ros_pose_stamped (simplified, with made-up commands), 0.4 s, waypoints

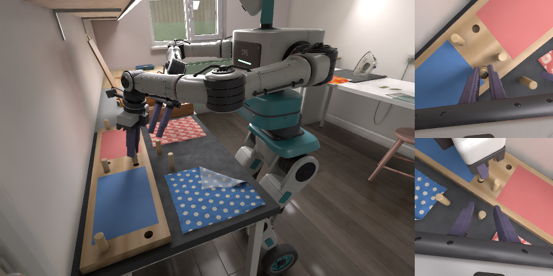R 504 -29 107, 46 26 -85, 50 -87 0, 45. L 594 43 81, 21 -11 -97, -47 -88 0, 18. Base. Camera 523 722 475, -26 -84 -49, -95 31 -3
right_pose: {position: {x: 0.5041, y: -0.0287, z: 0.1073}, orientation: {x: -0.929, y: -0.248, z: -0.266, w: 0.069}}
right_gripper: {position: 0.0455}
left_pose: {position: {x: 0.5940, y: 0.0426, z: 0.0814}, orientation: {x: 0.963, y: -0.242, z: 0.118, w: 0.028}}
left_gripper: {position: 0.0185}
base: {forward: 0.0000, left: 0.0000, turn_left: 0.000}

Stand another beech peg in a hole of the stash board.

right_pose: {position: {x: 0.5039, y: -0.0284, z: 0.1029}, orientation: {x: -0.929, y: -0.247, z: -0.266, w: 0.070}}
left_pose: {position: {x: 0.5940, y: 0.0437, z: 0.0784}, orientation: {x: 0.963, y: -0.242, z: 0.118, w: 0.027}}
left_gripper: {position: 0.0145}
